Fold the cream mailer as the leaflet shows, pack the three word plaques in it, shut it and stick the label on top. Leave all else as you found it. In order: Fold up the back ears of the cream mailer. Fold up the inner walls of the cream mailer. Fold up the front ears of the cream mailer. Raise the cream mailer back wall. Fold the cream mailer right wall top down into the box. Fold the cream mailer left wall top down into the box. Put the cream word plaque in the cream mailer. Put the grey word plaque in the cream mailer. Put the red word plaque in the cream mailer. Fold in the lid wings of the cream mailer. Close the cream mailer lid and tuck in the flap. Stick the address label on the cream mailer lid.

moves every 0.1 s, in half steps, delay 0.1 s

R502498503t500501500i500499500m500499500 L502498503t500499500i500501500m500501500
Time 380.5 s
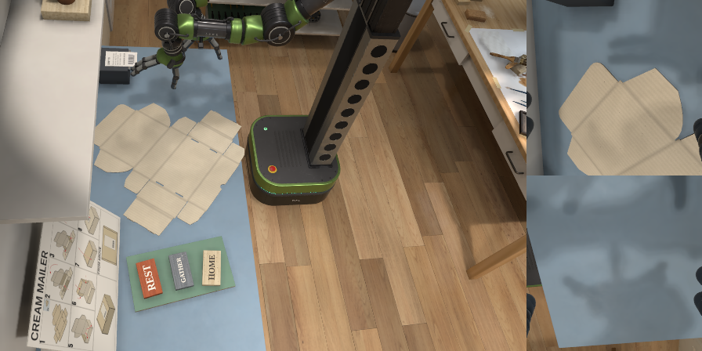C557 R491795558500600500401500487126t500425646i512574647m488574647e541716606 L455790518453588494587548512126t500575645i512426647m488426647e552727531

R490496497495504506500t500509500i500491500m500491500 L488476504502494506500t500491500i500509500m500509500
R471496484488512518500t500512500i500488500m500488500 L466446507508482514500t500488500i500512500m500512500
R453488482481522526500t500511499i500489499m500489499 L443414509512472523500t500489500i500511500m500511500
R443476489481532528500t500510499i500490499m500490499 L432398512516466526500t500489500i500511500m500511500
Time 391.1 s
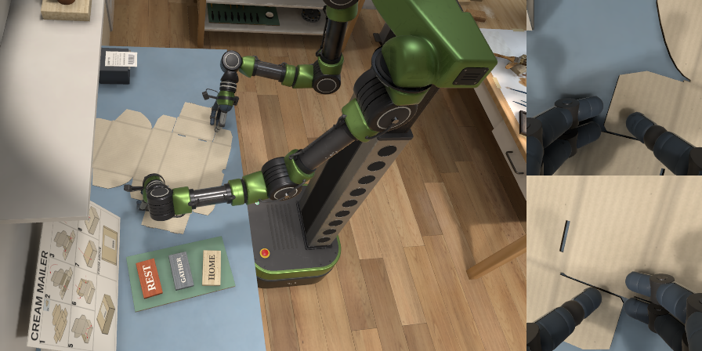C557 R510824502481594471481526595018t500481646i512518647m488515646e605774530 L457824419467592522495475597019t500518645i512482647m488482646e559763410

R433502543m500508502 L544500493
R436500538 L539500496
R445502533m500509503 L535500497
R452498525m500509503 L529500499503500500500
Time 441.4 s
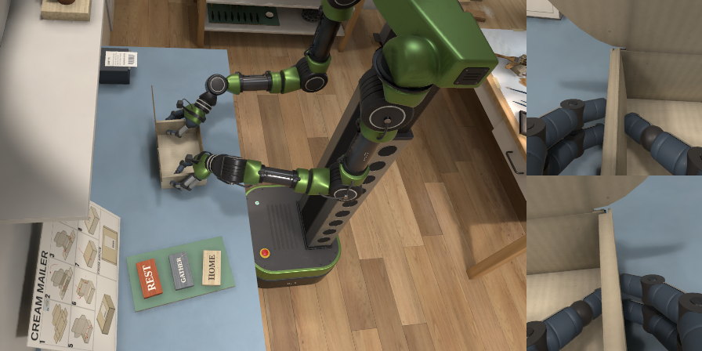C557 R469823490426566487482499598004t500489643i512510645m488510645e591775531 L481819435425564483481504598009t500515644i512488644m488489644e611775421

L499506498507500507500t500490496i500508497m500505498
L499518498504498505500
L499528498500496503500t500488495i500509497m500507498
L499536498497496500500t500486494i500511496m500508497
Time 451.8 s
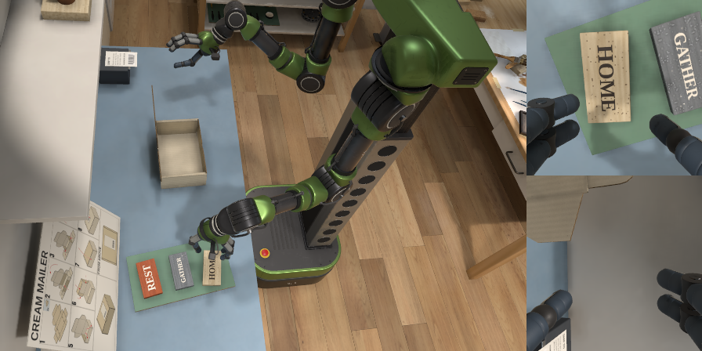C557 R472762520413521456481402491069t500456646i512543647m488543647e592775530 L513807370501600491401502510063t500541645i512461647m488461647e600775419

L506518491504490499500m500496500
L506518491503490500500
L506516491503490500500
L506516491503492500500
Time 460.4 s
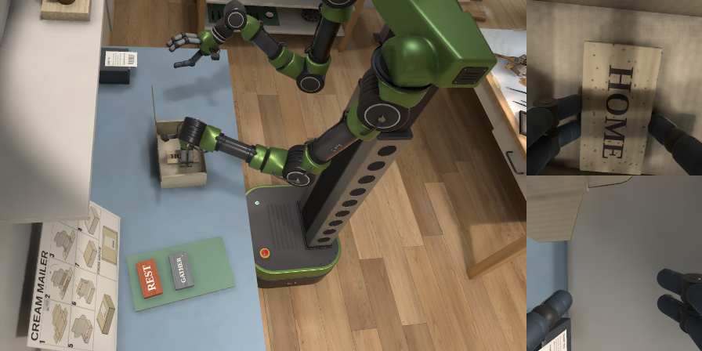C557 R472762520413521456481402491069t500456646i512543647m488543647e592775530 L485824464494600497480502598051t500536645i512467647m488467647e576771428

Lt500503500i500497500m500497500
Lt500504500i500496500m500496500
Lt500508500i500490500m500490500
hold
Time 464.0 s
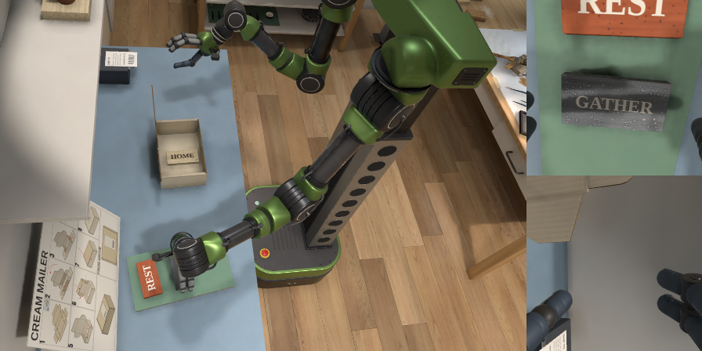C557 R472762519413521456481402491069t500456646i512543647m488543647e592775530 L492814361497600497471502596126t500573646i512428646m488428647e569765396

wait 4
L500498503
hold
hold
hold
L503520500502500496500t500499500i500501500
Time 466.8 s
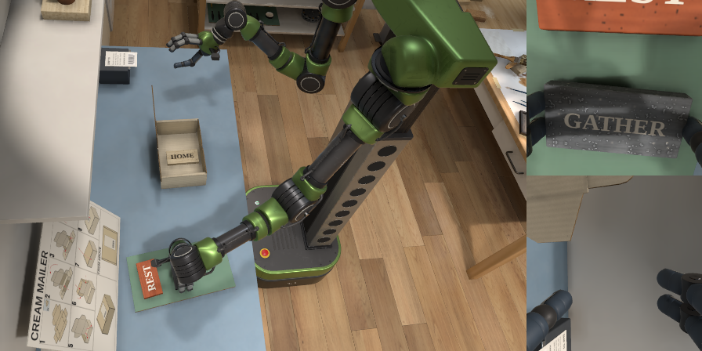C557 R472762520413521456481402491069t500456646i512543647m488543647e592775530 L492824361499600498471501596106t500563645i512440647m488440647e568764395

L503450500497500502500
L502412503495500511500
L507390513494502516500
L512404548494504516500
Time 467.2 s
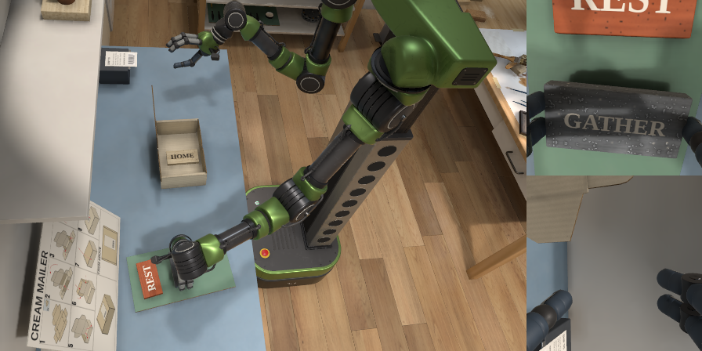C557 R472762519413521456481402491069t500456646i512543647m488543647e592775530 L492816360497600497470502596106t500562645i512440647m488440647e569764396

L516430587497506512500
L520458621497508507500
L521470635499508506500
L522474640499508506500
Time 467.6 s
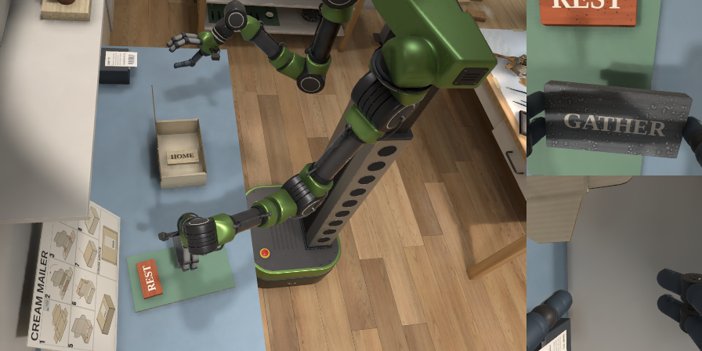C557 R472762520413521456481402491069t500456646i512543647m488543647e592775530 L494805373490599495473502596106t500562645i512440647m488440647e575769402

L522474640499508506500
L523474638499508506500
L521476638499508506500
L511480638501508504500
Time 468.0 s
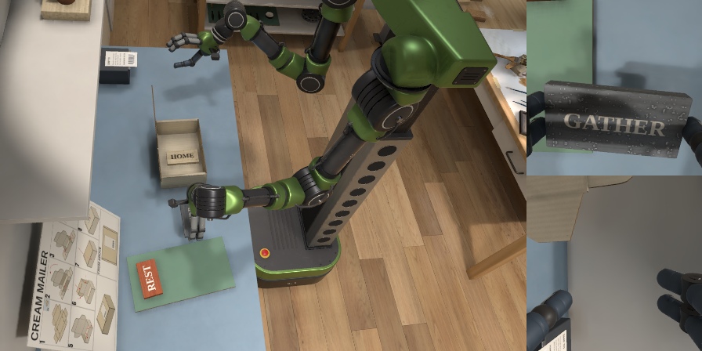C557 R472762520413521456481402491069t500456646i512543647m488543647e592775530 L497801395487599494477503597106t500562645i512440647m488440647e583772412

L497486640
L484492639
L474496639
L472498639
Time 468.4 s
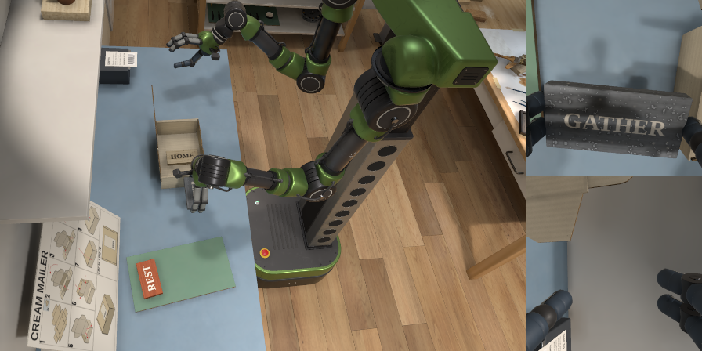C557 R472762520413521456481402491069t500456646i512543647m488543647e592775530 L497799417485599494480503598106t500562645i512440647m488440647e588774418

L469498638
L469498638
L471498637
L469506635
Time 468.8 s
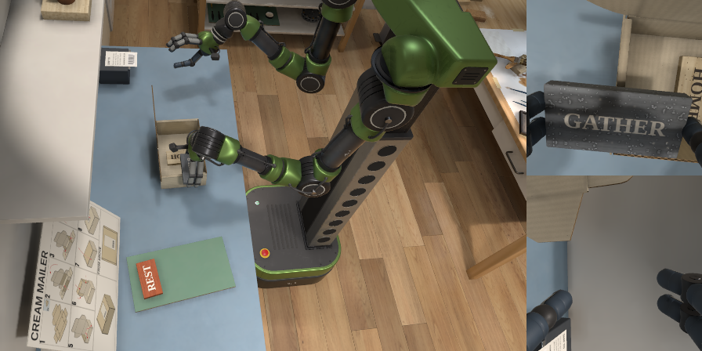C557 R472762520413521456481402491069t500456646i512543647m488543647e592775530 L492799439485599494480503598106t500562645i512440647m488440647e585773421

L467516629502500499500
L469544614502500496500
L472568591504500492500
L480592558505500489500
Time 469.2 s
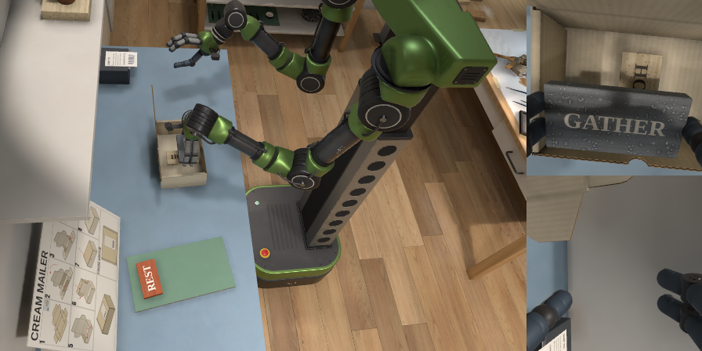C557 R472762520413521456481402491069t500456646i512543647m488543647e592775530 L487803459487599495480503598106t500562645i512440647m488440647e579772426

L489598530503500488500
L497586510503500490500
L501564502
L503538498
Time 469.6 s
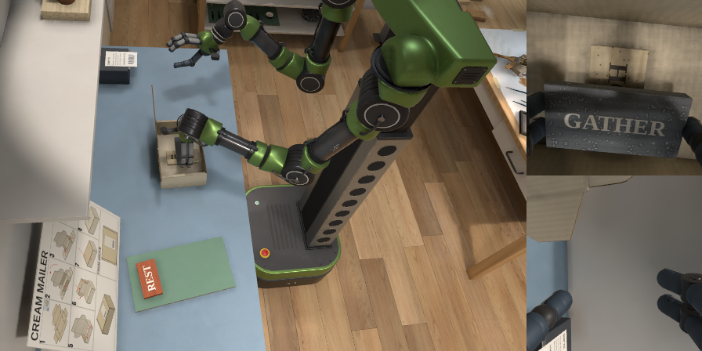C557 R472762520413521456481402491069t500456646i512543647m488543647e592775530 L485818465493600496480503598106t500562645i512440647m488440647e575770428

hold
hold
hold
hold
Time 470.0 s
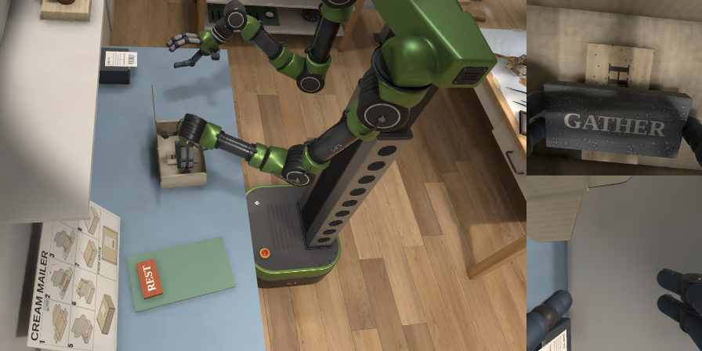C557 R472762520413521456481402491069t500456646i512543647m488543647e592775530 L485821464494600497480502598106t500562645i512440647m488440647e576770428

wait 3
L503498498
hold
hold
Lt500495501i500505501m500504501
Lt500501500i500500501m500500501
Lt500502500i500498500m500499500
Lt500503500i500498500m500498500
Lt500503500i500497500m500496500
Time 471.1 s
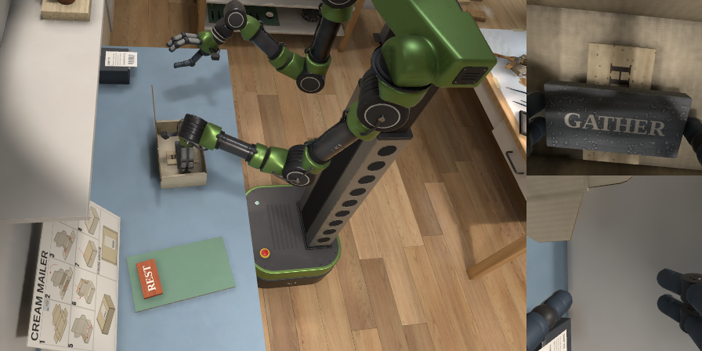C557 R472762520413521456481402491069t500456646i512543647m488543647e592775530 L485821464494600497480502598109t500565645i512438647m488438647e576771428

Lt500507500i500492500m500492500
Lt500507500i500491500m500492500
Lm500494500
hold
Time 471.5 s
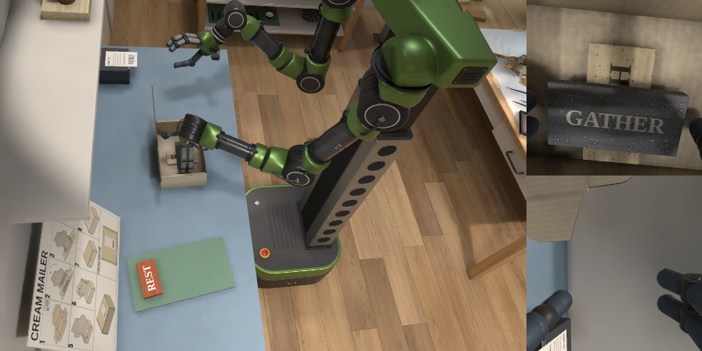C557 R472762520413521456481402491069t500456646i512543647m488543647e592775530 L485821464494600497480502598126t500573645i512428647m488429647e576771428

hold
L502476499500500503500
L503434500499500508500
L505400489498500511500
L511384470497500512500
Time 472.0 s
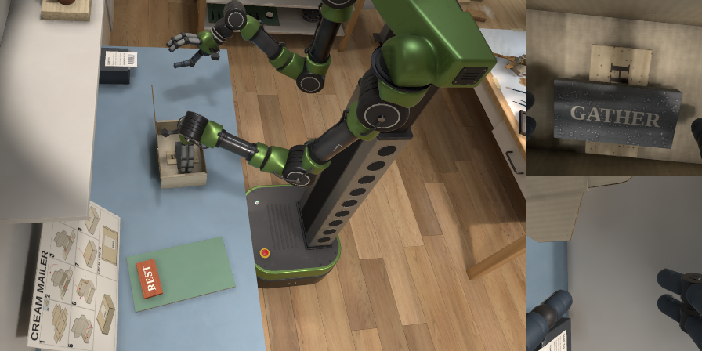C557 R472762520413521456481402491069t500456646i512543647m488543647e592775530 L485816464491600496480502598126t500573645i512428647m488428647e576771428

L517396441497500510500
L524420414497500507500
L529448390499500506500
L533472375500500503500
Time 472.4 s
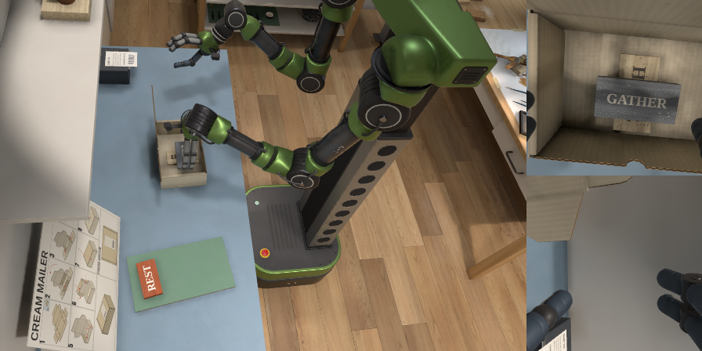C557 R472762520413521456481402491069t500456646i512543647m488543647e592775530 L487801455486599495480502598126t500573645i512428647m488428647e579772426

L536490365
L537498363
L537502363
L537500363
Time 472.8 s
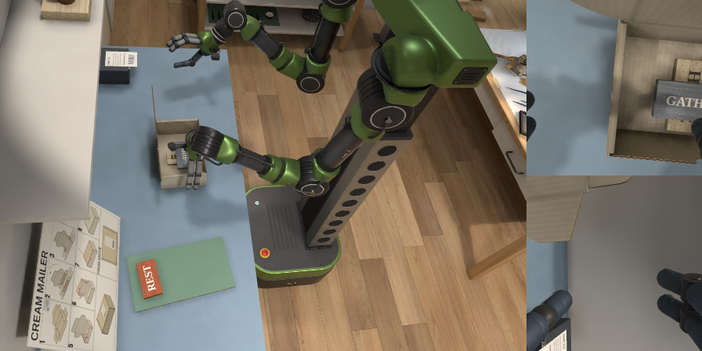C557 R472762520413521456481402491069t500456646i512543647m488543647e592775530 L492798434485599495480501598126t500573645i512428647m488428647e584773421

L535502364
L532502363
L515504366499498498500
L485510370499494498500
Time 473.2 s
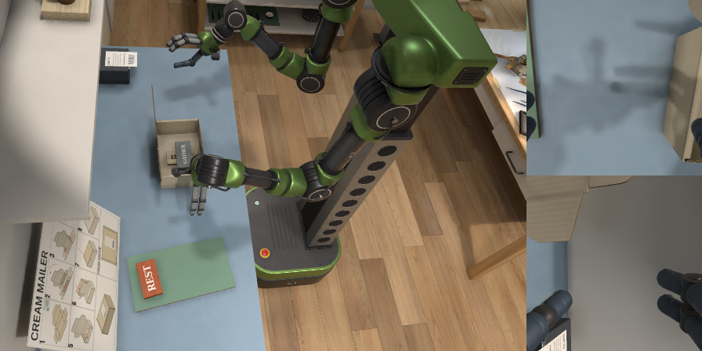C557 R472762520413521456481402491069t500456646i512543647m488543647e592775530 L497799412485599495480501598126t500573645i512428647m488428647e587774418

L458514373499492496500
L444518375499490496500
L437518375499490496500
L437518375499488496500
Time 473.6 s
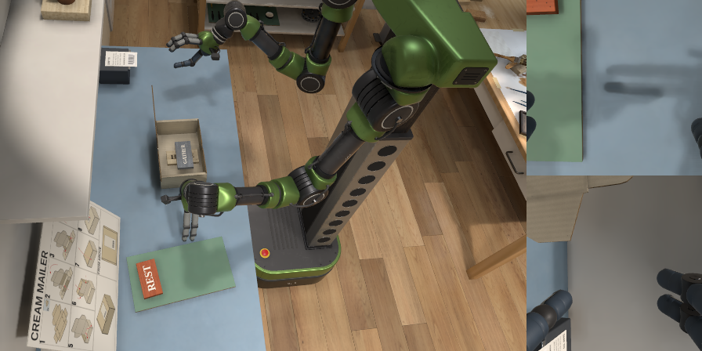C557 R472762520413521456481402491069t500456646i512543647m488543647e592775530 L490801392487599495476502597126t500573645i512428647m488428647e580771411

L437516375500488497500
L438516377500488497500
L437516378500488497500
L437516378500490497500
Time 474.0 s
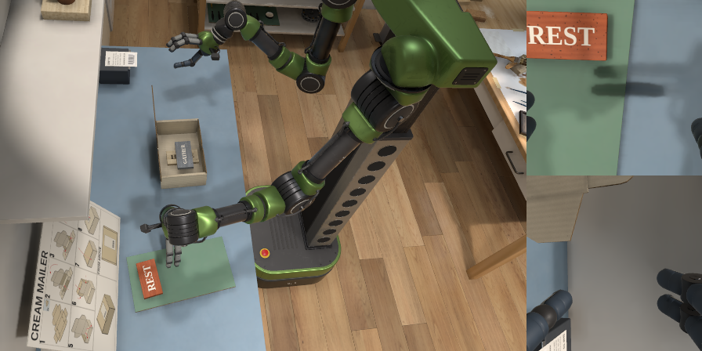C557 R472762520413521456481402491069t500456646i512543647m488543647e592775530 L480805373490599495470501595126t500573645i512428647m488428647e567765401

L442530389501490494500
L453552411502492489500
L471558442503494488500
L486542471
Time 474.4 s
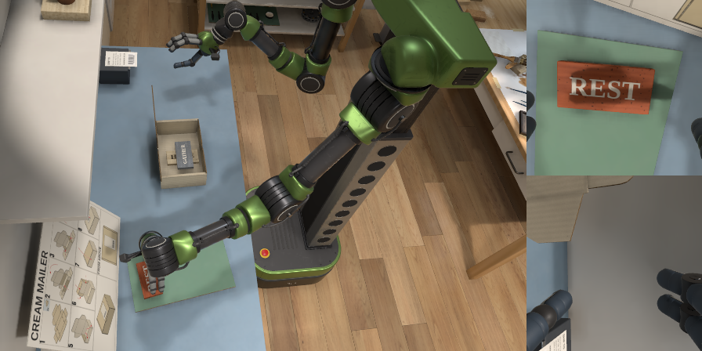C557 R472762519413521456481402491069t500456646i512543647m488543647e592775530 L471810356494600496465502594126t500573645i512428647m488428647e554754389

hold
hold
hold
hold
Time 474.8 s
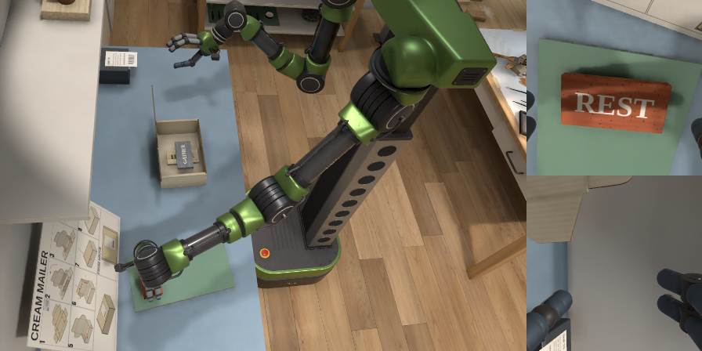C557 R472762520413521456481402491069t500456646i512543647m488543647e592775530 L469814353497600497465502594126t500573645i512428647m488428647e550749385

hold
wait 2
L501498504
hold
hold
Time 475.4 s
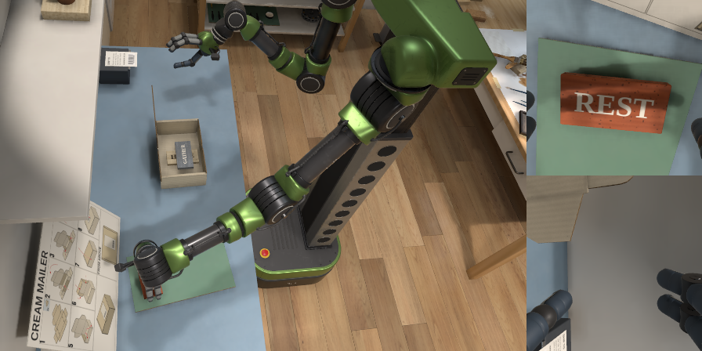C557 R472762520413521456481402491069t500456646i512543647m488543647e592775530 L469815353497600497465502594126t500573645i512428647m488428647e550749386

L502498503
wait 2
L502518499500502497500t500499501
L503540498501502494500t500495502i500503501m500502501
L503554498501502494500t500499500i500501500m500502500
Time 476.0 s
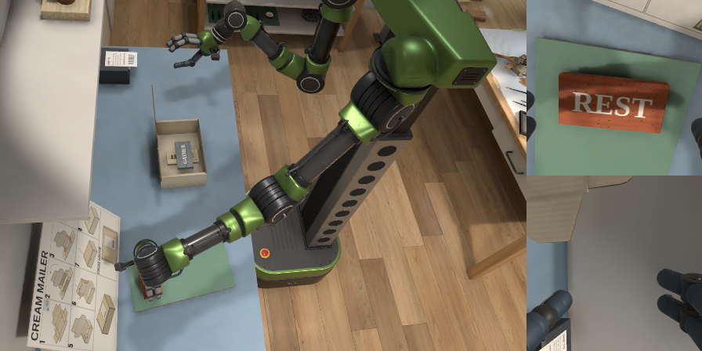C557 R472762520413521456481402491069t500456646i512543647m488543647e592775530 L469815354497600497465502594126t500573645i512428647m488428647e549749386

L503554500t500497501i500502501m500502501
L503538500t500495501i500504501m500504501
Lt500491502i500507502m500506502
L503506500500500500500
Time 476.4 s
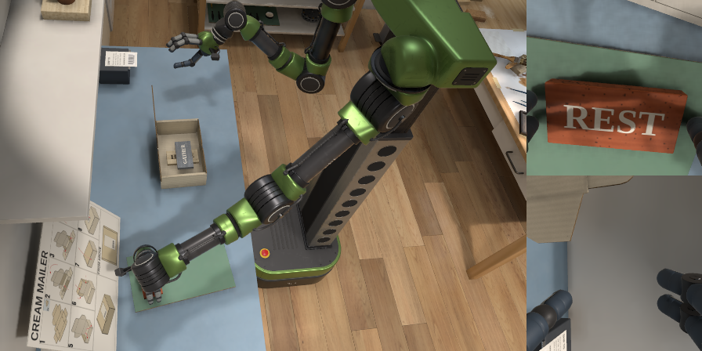C557 R472762519413521456481402491069t500456646i512543647m488543647e592775530 L470824353500600498466502594122t500569647i512431648m488430648e546745384

Lt500500498i500500498m500499498
Lt500492499i500506498m500506498
L503502500t500491499i500507498m500507498
Lt500488500i500510499m500510499
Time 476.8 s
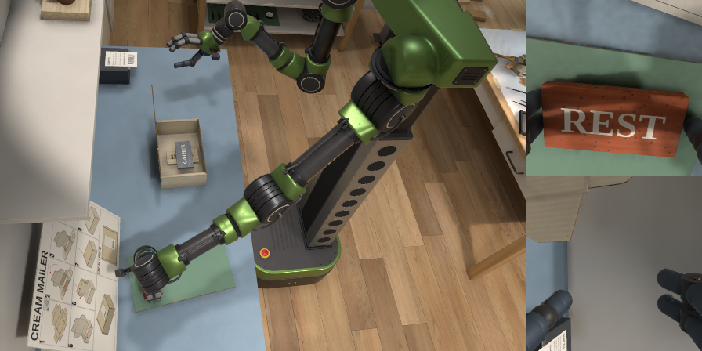C557 R472762520413521456481402491069t500456646i512543647m488543647e592775530 L469824353500600498466502594114t500567645i512436647m488435648e545744383

Lt500498501i500500501m500499500
Lt500495502i500503501m500500501
Lt500491503i500506502m500503502
Lt500490502i500508501m500506501
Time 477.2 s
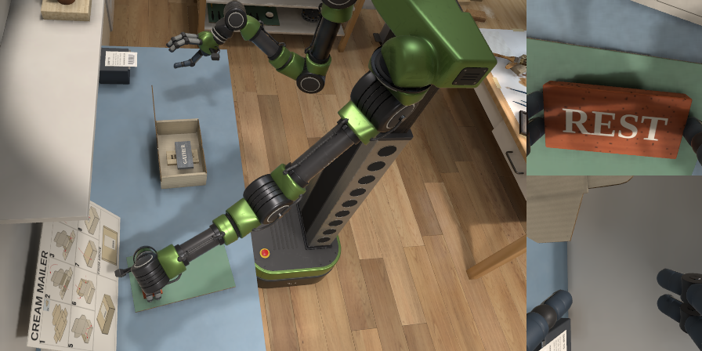C557 R472762520413521456481402491069t500456646i512543647m488543647e592775530 L469824353500600498466502594108t500563645i512438647m488438647e546744383

Li500508501m500506501
Lt500490501i500508501
Li500508501
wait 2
L504474502498500501500
L504446502498500504500
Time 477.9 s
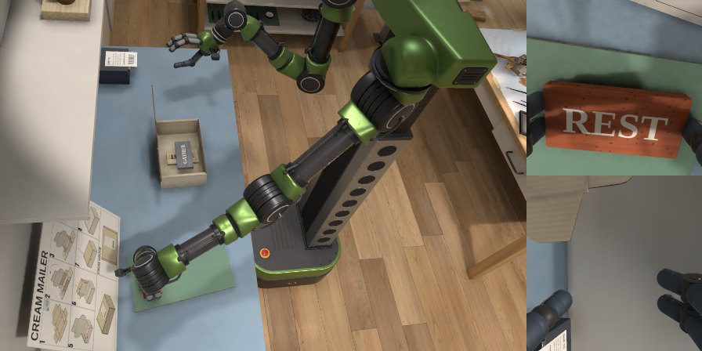C557 R472762520413521456481402491069t500456646i512543647m488543647e592775530 L469824353500600498466502594106t500562645i512440647m488439647e546744383

L506410508495500511500
L515392521494502516500
L535406556493504515500
L554434592495508511500
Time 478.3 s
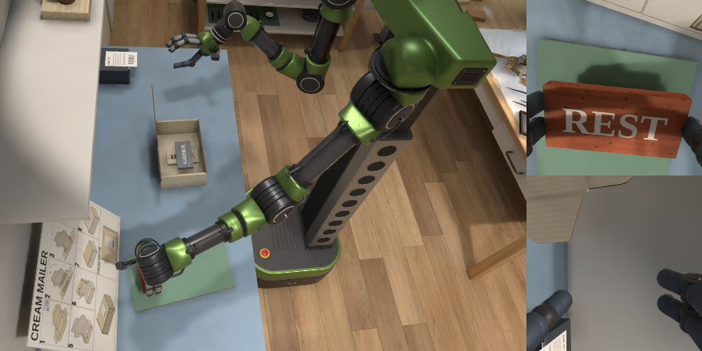C557 R472762519413521456481402491069t500456646i512543647m488543647e592775530 L470811354494600496466502594106t500562645i512439647m488439647e551751387

L566460620497510507500
L573472632499510506500
L574478634500510503500
L575478635500510503500
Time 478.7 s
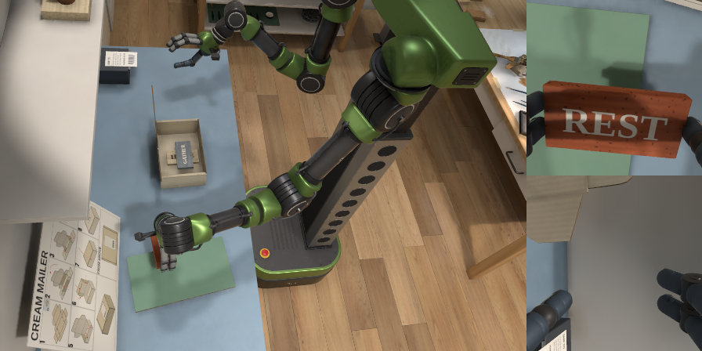C557 R472762520413521456481402491069t500456646i512543647m488543647e592775530 L480804372489599494470502595106t500562645i512439647m488439647e564763398

L574478634500512503500
L574478634500512503500
L576478633501512504500
L570480635501510504500
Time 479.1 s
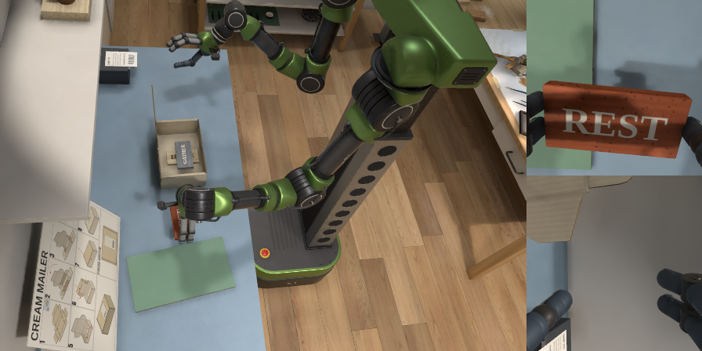C557 R472762520413521456481402491069t500456646i512543647m488543647e592775530 L491801393487599494476503597106t500562645i512439647m488439647e577771409

L542486637500508503500
L511492642
L485496644
L472498646
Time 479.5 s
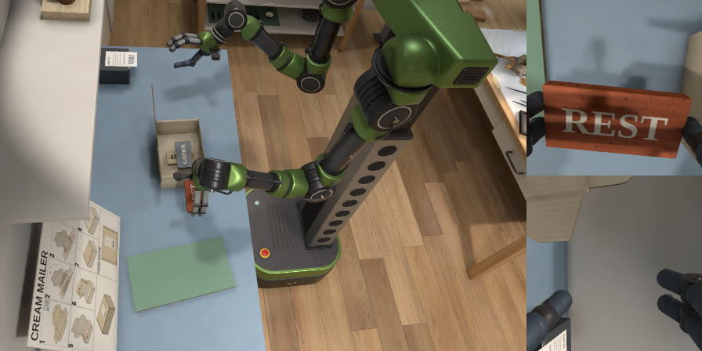C557 R472762520413521456481402491069t500456646i512543647m488543647e592775530 L497799415485599494480503598106t500562645i512439647m488439647e588774417

L469498648
L467498649
L469498648
L468502647
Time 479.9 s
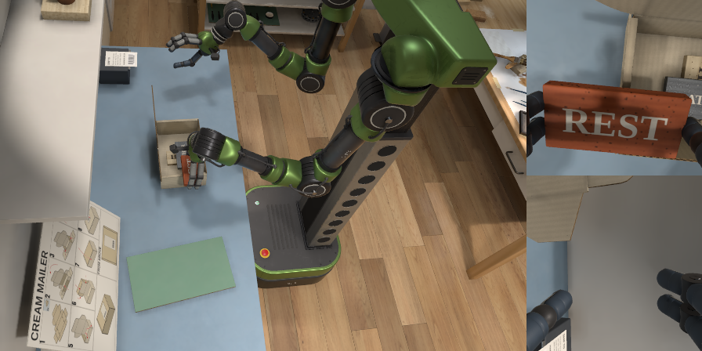C557 R472762520413521456481402491069t500456646i512543647m488543647e592775530 L492799438485599494480503598106t500562645i512439647m488439647e586773421

L464520639503500498500
L464544627504500495500
L471574593505500489500
L481594556505500486500
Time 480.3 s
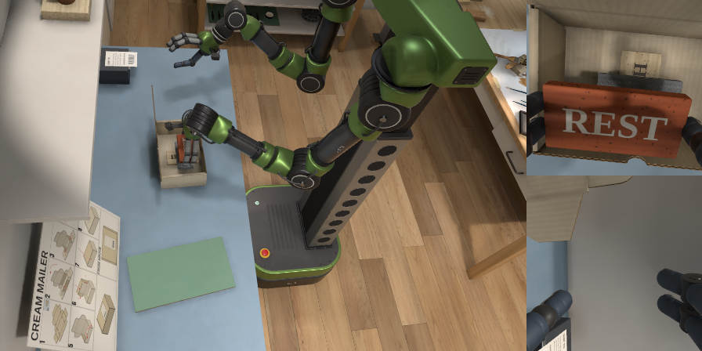C557 R472762520413521456481402491069t500456646i512543647m488543647e592775530 L487803460487599495480503598106t500562645i512439647m488439647e579772426

L492588523503500488500
L497570507
L502540499
L503520498
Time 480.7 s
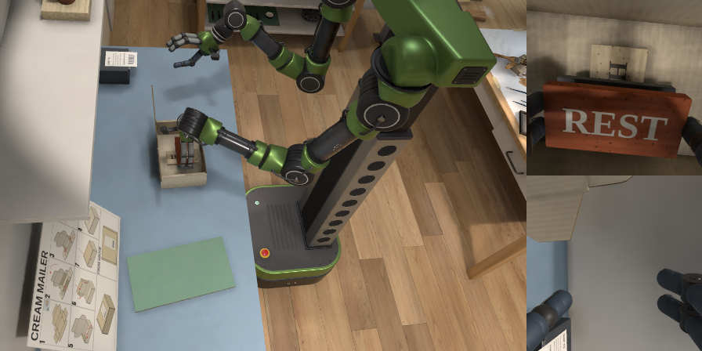C557 R472762520413521456481402491069t500456646i512543647m488543647e592775530 L485816465494600496480503598106t500562645i512439647m488439647e575770429

hold
hold
hold
hold
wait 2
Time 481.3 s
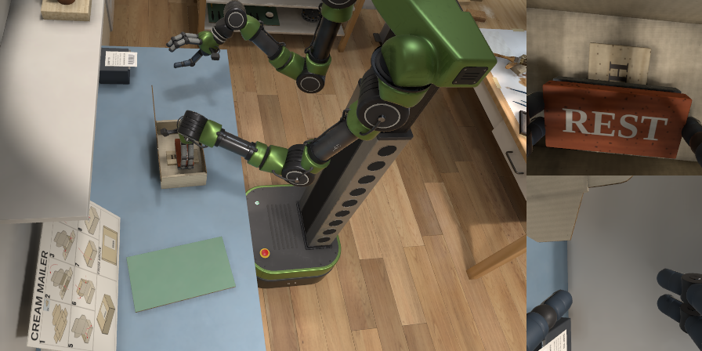C557 R472762520413521456481402491069t500456646i512543647m488543647e592775530 L485818464494600496480503598106t500562645i512439647m488439647e575770428

L503498498
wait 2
Lt500495501i500505501m500502500
L502498499t500501500i500500501m500500501
Lt500502500i500498500m500499500
Lt500503500i500498500m500498500
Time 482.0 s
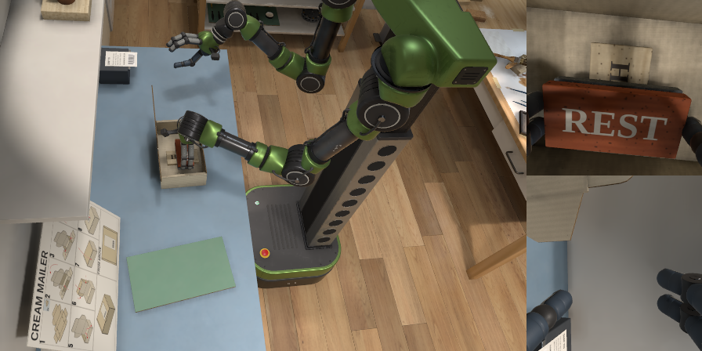C557 R472762520413521456481402491069t500456646i512543647m488543647e592775530 L485818464494600496480503598108t500563645i512438647m488438647e576770428

Lt500504500i500497500m500496500
Lt500508500i500492500m500492500
Lt500508500i500492500m500493500
hold
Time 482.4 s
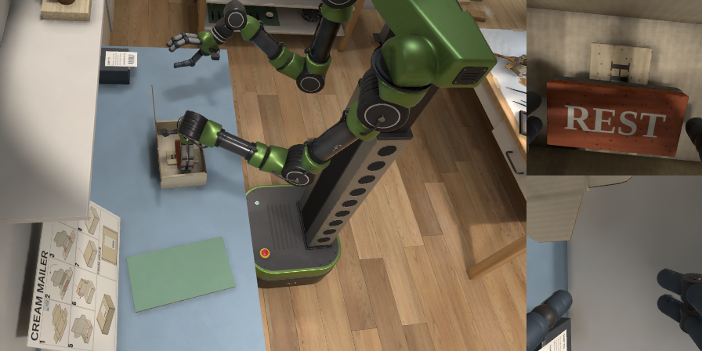C557 R472762520413521456481402491069t500456646i512543647m488543647e592775530 L485818464494600496480503598122t500570645i512432647m488431647e576770428

Lm500498500
hold
L502482499500500503500
L502450499500500507500
L506422491498500511500
